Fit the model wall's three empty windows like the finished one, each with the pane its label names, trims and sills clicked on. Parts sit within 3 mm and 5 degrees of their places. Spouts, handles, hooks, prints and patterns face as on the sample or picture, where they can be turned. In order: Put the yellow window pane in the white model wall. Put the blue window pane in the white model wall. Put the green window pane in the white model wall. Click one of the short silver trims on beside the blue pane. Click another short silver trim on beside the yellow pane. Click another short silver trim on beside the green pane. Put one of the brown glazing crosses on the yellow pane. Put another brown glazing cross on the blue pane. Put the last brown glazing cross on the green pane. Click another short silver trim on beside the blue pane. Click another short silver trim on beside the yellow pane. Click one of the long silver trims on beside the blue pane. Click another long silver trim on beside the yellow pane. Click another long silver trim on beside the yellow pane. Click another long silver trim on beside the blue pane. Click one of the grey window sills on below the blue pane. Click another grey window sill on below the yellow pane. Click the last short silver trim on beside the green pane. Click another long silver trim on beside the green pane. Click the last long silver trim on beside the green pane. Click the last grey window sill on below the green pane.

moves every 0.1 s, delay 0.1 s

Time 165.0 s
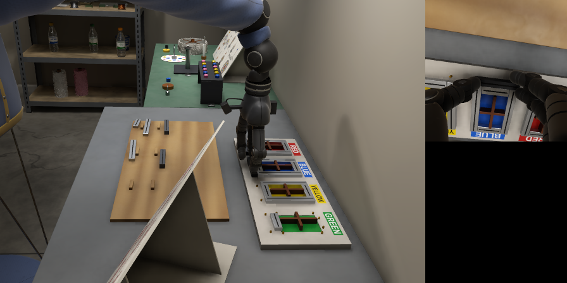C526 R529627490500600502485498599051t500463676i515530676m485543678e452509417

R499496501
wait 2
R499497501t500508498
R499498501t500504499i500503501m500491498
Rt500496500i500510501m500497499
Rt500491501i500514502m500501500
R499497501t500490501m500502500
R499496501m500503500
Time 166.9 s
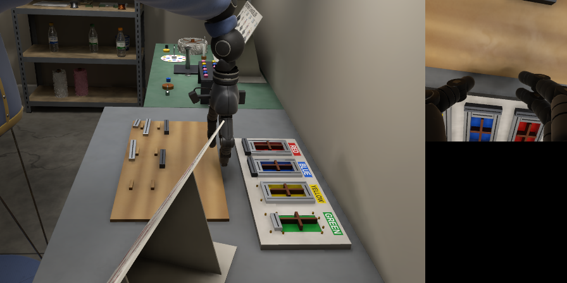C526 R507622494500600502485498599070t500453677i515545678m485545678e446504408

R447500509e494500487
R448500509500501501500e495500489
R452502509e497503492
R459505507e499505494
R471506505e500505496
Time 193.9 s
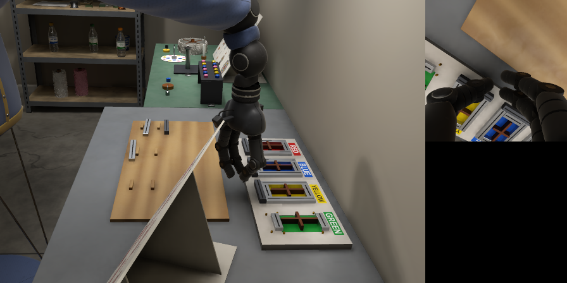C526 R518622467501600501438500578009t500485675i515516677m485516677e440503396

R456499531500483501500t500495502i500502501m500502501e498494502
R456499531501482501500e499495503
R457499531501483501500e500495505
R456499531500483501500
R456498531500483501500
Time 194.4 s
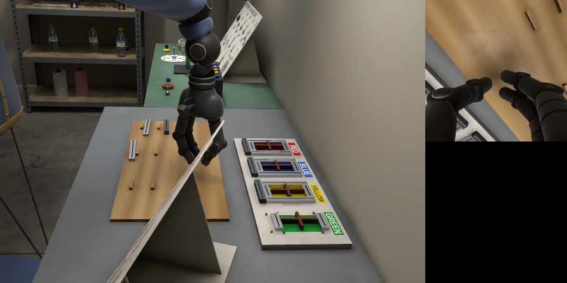C526 R495622484501600501416500554012t500482677i515516678m485516678e438498398

R456498531500483501500
R457499531500483501500e505494515
R457499530500483501500e505493517
R457499531500483500500e506494518
R457501530500483500500e507497519
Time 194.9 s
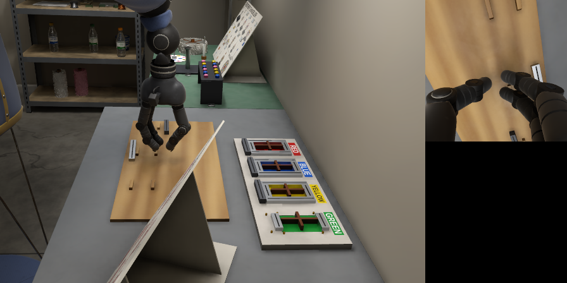C526 R471622501501600500403501524013t500481677i515517678m485517678e440494406

R460505528500483501500e509501520
R465508524500483501500e509502520
R475509517500486501500e507502515
R484507511500490501500
hold
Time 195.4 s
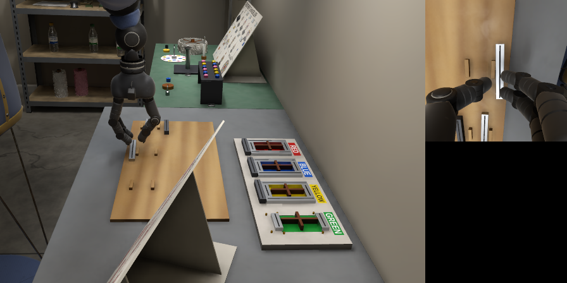C526 R452626515501600499400501493013t500481677i515517678m485517678e445492418

R498500502501498500500
hold
hold
R500501501
R500503501500499501500t500505500i500496500m500496500
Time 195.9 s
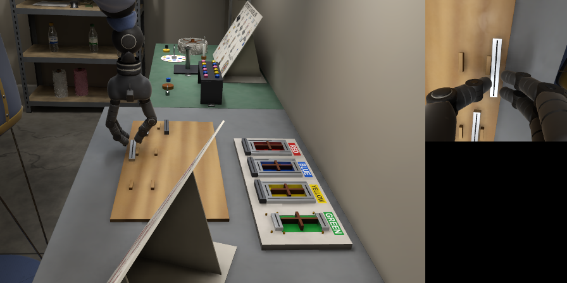C526 R450627516500600500401501488013t500481677i515517678m485517678e445493419

R500504501
R500504501t500505500i500495500m500495500
R499504501t500505500i500495500m500495500
Rt500505500i500495500m500496500
R499501501t500505500i500495500m500495500
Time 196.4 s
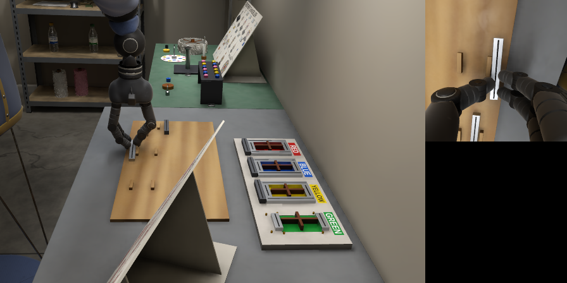C526 R451629516499600500401500487002t500487677i515512678m485512678e446495419

Rt500502499i500499500m500499500
Rt500506497i500496498m500496498
Rt500511494i500492496m500492496
Rt500513493i500490495m500490495
Rt500512494
R499499501
R499497501
R499494501
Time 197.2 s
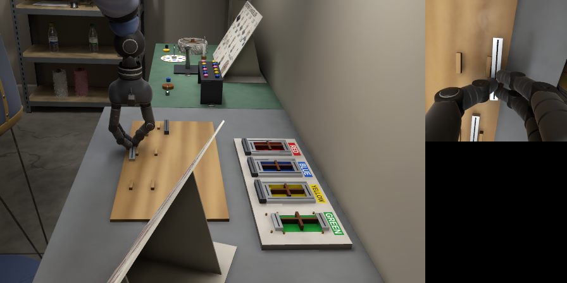C526 R451630516499600500401500487000t500492676i515509678m485509678e446495419

R499489501
R500486500499501499500
R504485498499504500500
R510486494500508500500
R521488487500513500500
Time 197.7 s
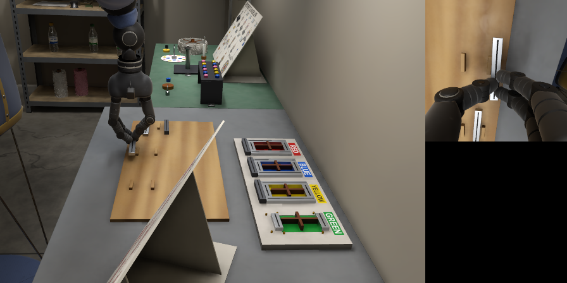C526 R451624515500600500401500490000t500492676i515509678m485509678e444492418

R529491481500516500500e492500480
R536495476500517500500e493503479
R540498474499518500500e495507480
R542499473499518499500e496509481
R542499473499517499500e497509483
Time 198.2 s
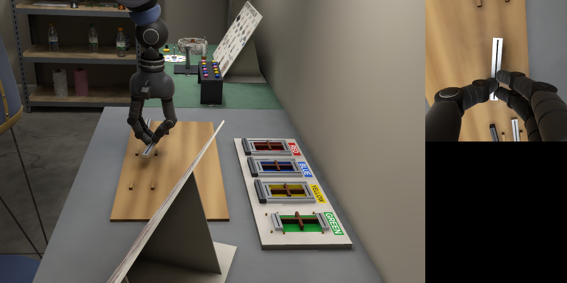C526 R468621504499600500402499519000t500492676i515509678m485509678e440493407

R542498472499517499500e497508485
R541499473499518499500e498508488
R542499473500518499500e499509490
R542498473500517499500e501509492
R542498473499517499500e502509495
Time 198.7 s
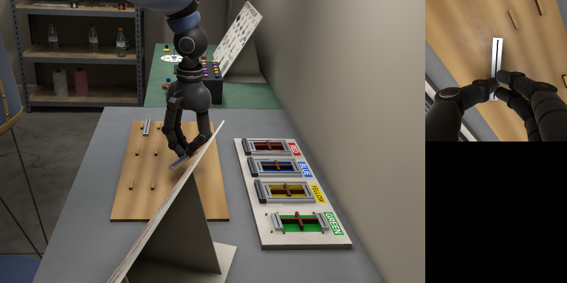C526 R491621488499600500414499551000t500492676i515509678m485509678e439497400

R541499473499518499500e504510498
R541499473499518499500e505511499
R542498473499517499500e506511501
R542499472499517499500e507511504
R542499472499517499500e508511506
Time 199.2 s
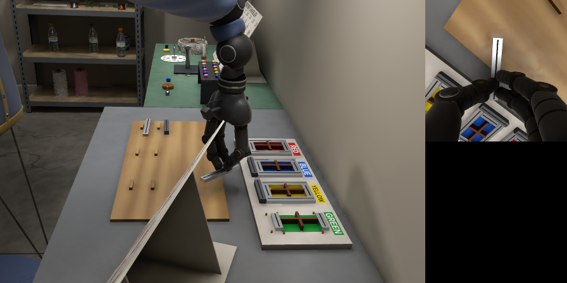C526 R515620471499600500435499576000t500492676i515509678m485509678e440501398

R541499473499518499500e509512508
R541499474499518499500e510513510
R542499473499517499500e512514513
R541499474499517499500e514515517
R538502476499518499500e514518517
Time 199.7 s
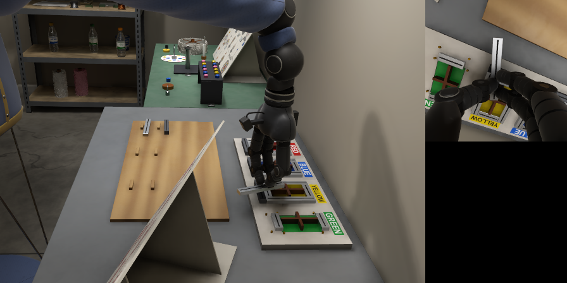C526 R538621455499600500464499593000t500492676i515509678m485509678e445507403

R533503479499517499500e513518517
R524504485499514499500
R514502493499510499500
R505500498499505499500
hold
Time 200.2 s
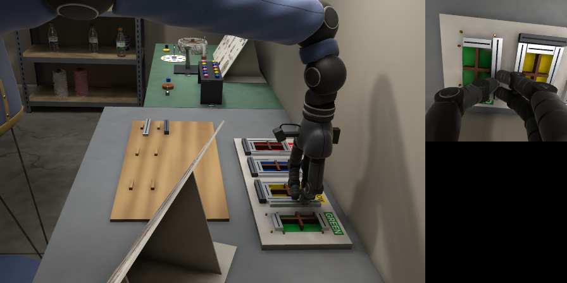C526 R553623444499600500491500600000t500492676i515509678m485509678e451514410

hold
R499499501500500499500
hold
hold
hold
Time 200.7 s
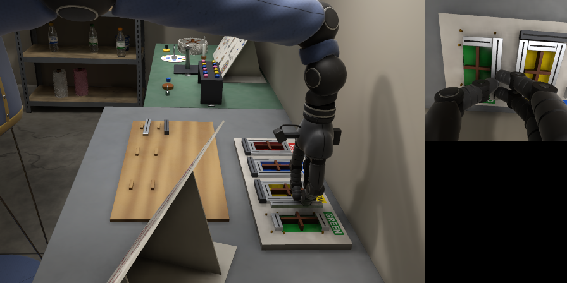C526 R554623444500600500493500600000t500492676i515509678m485509678e451514410

R499500501
R499502501
R499504501
R499503501500501500500
R499503500
R499503500
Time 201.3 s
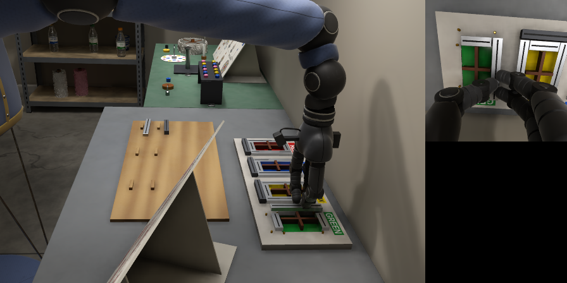C526 R554625444500600500493500600000t500492676i515509678m485509678e451516410

R499503500
R499503500
R499504501
R499504501
R499505501
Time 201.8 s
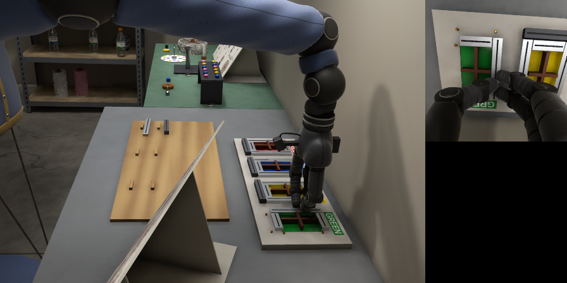C526 R554627444500600500494500600000t500492676i515509677m485509678e452517409

R499507501
R499509501
R499511501
R498513501
R498515501
